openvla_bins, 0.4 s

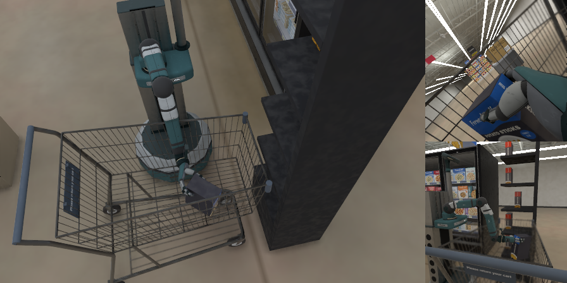R -70 207 1608, 81 49 -31, -58 66 -47, 79, tips 14 6 125, 20 105 122, 3 94 126. Camera 2229, -5 -57 -82

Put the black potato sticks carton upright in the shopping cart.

129 142 149 126 122 132 171 128 128 128 128 128 128 128 128 128
